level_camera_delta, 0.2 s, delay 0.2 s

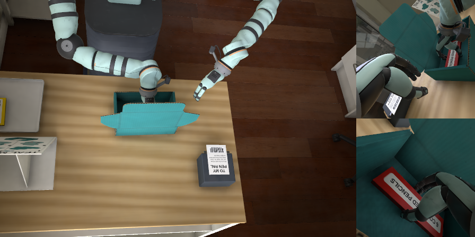R 121 1206 560, 0 100 0, 10 0 -99, 46, tips 13 11 105, 18 69 105, 3 69 105. L 291 1069 607, -16 97 -20, 59 26 76, 25, tips 12 -20 105, 18 -58 105, 3 -58 105. Base. Camera 1221, 18 89 42, 98 -19 0

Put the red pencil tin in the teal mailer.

R500500500500500500511t500493500i500506500m500506500 Lt500500499i500500500 B500500500
